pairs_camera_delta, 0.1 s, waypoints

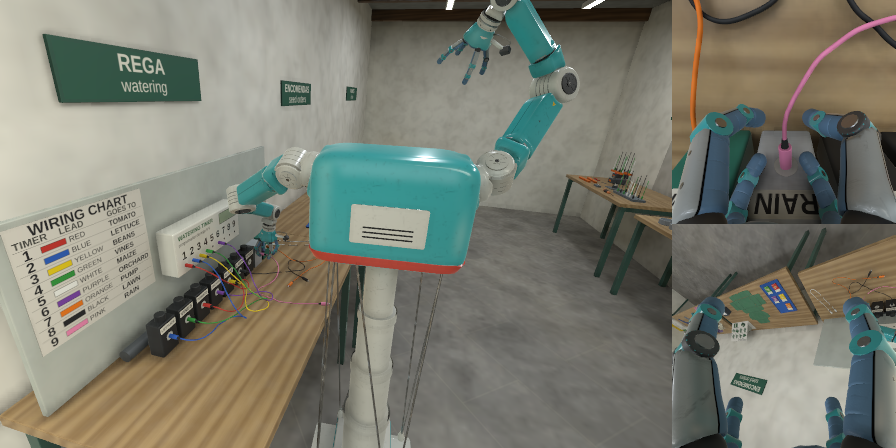R 393 -495 1042, -23 49 84, -97 -15 -18, 126, tips 0 -73 123, 72 0 123, 0 72 123, -72 0 123. L -325 137 1556, -17 90 39, 51 42 -75, 52, tips 0 31 123, 31 0 123, 0 -34 123, -30 0 123. Base. Camera 777, 5 -93 -36

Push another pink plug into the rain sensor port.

R: position x=-1 y=-1 z=-1 rotation rx=-0.6 ry=+0.0 rz=-0.3 | L: position x=+3 y=-21 z=-9 rotation rx=-0.1 ry=+0.0 rz=+0.1 grip=+1 thumb thumb_x=+0 thumb_y=+0 thumb_z=-1 index index_x=+0 index_y=+0 index_z=+0 middle middle_x=+0 middle_y=+0 middle_z=+0 ring ring_x=-4 ring_y=+0 ring_z=+0 | base forward=+0 left=+0 turn_left=+0.0
